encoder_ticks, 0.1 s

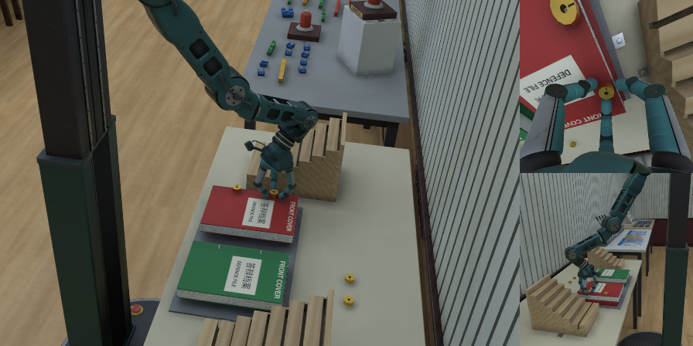R joints -37 26 42 -1 -109 -1, 352 207 817, -1 0 -100, 78 62 0, 33, tips 0 -25 153, 21 12 152, -21 12 152. Torso joints 832. Base. Camera 484 -1265 1900, -10 82 -57, 99 16 6
1624,2347,2528,2040,811,2032,33,0,-25,153,21,12,152,-21,12,152,832,0,0,2048

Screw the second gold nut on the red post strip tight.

1624,2346,2529,2042,812,2035,33,0,-25,153,21,12,152,-22,12,152,832,0,0,2048
